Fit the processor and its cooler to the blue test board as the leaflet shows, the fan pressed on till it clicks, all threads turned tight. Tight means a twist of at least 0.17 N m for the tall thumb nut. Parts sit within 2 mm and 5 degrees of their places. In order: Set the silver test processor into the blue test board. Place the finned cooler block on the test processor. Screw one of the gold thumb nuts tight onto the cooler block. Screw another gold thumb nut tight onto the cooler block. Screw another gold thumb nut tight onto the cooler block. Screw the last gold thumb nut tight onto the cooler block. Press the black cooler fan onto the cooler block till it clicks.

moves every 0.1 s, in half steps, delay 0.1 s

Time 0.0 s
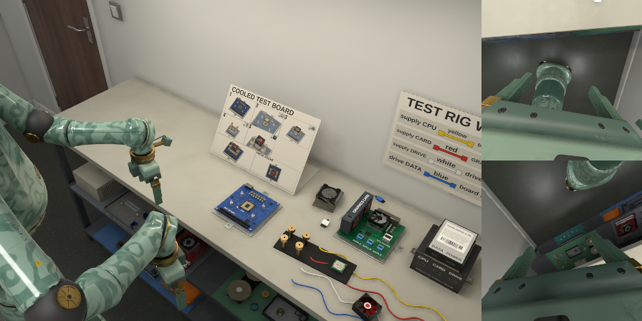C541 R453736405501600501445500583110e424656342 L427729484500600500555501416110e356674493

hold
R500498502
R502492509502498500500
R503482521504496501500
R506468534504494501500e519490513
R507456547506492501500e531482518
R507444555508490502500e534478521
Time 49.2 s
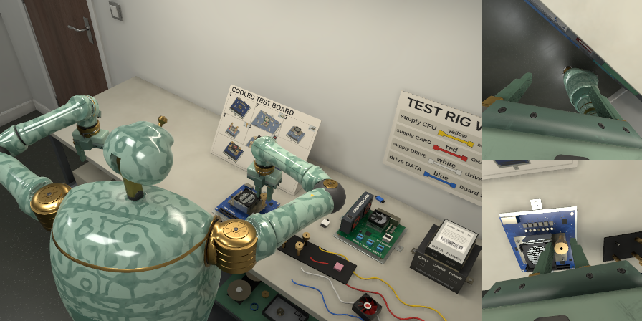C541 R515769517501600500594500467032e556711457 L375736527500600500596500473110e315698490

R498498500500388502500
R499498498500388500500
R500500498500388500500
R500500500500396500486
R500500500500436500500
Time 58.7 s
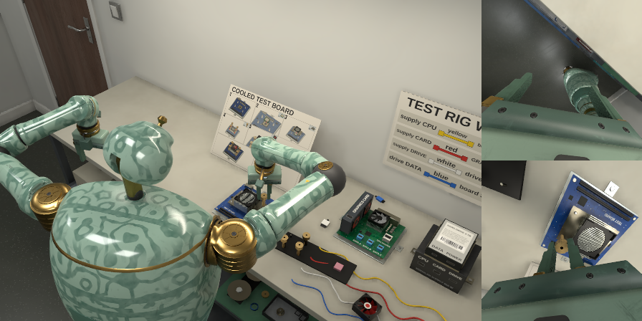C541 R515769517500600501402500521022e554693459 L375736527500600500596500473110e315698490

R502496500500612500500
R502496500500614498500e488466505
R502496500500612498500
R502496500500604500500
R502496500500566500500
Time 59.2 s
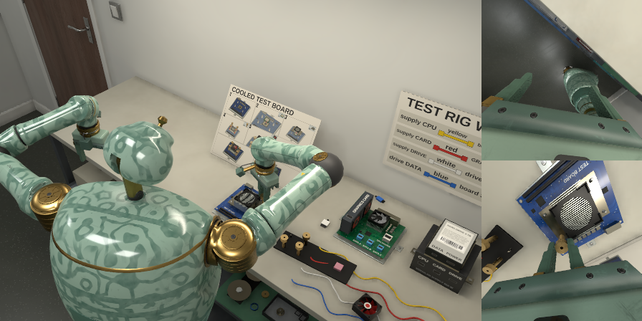C541 R515769517500600500469500595022e551686461 L375736527500600500596500473110e315698490

hold
R502496500500504498500
hold
hold
R502496500500500500510
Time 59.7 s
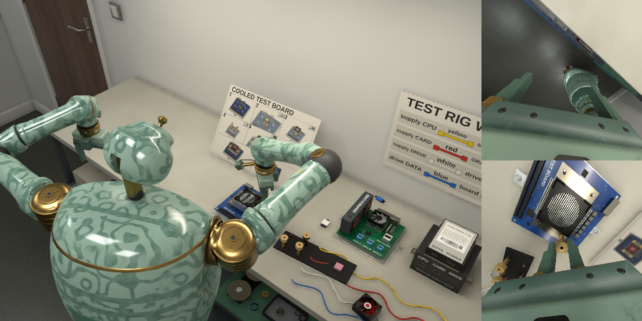C541 R515769517500600500488500599022e551685461 L375736527500600500596500473110e315698490

hold
hold
hold
R500500500500492498500
R500500500500450500500
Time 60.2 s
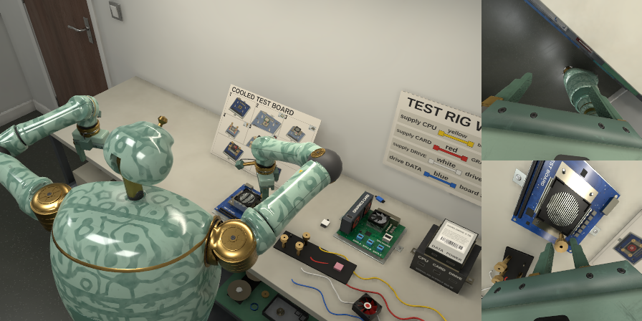C541 R515769517500600501486499599032e551685461 L375736527500600500596500473110e315698490

R499500498500408500500
R500500498500388500500
R500500500500384500500
R500500500500384500500
R500498498500386500500
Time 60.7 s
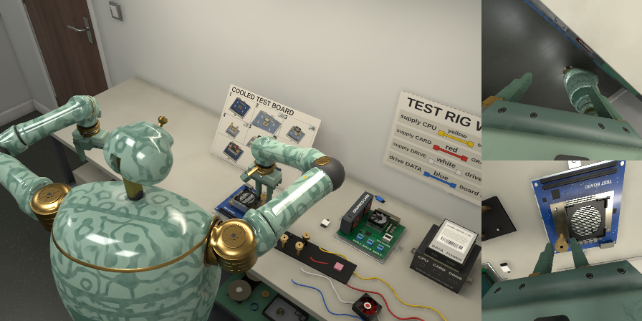C541 R515769517500600501409500543032e554692460 L375736527500600500596500473110e315698490

R499498498498386500500e505518497
R500500500498384500500
R500500500500384500500
R500500498500384500500
R499500498500384500500
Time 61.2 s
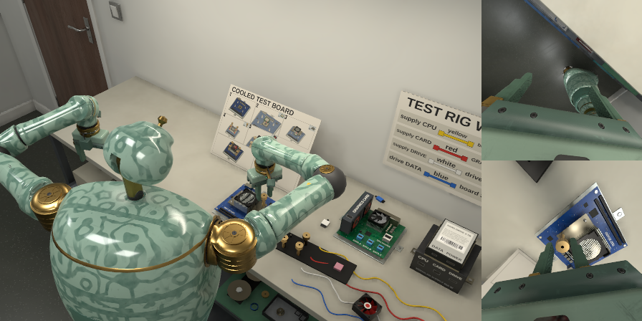C541 R515769517500600500420500440032e555699459 L375736527500600500596500473110e315698490

R498500500500384500500
R500498500500386500500
R500498500500386500500e500516500
R500500498500384500500
R500500498500384500500
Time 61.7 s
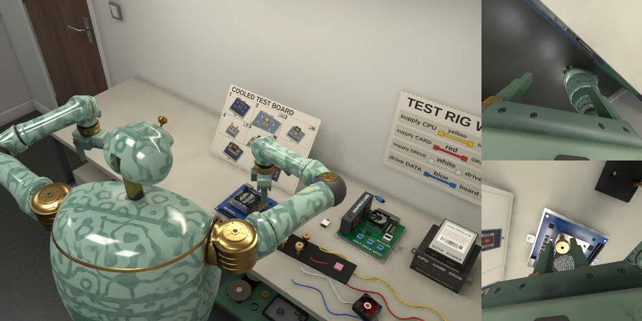C541 R515769517500600500517500401032e556705458 L375736527500600500596500473110e315698490

R500500498500384500500
R500500500500392500482
R500500500500434500500
R500500500500476500500
hold
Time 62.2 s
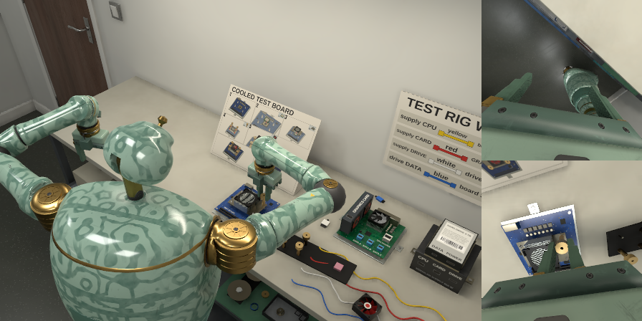C541 R515769517500600500579500438022e556709457 L375736527500600500596500473110e315698490

R500498498500508500500
R500498498500550500500
R500498498500594500490
R500498498500612500500
R500498500500616500500
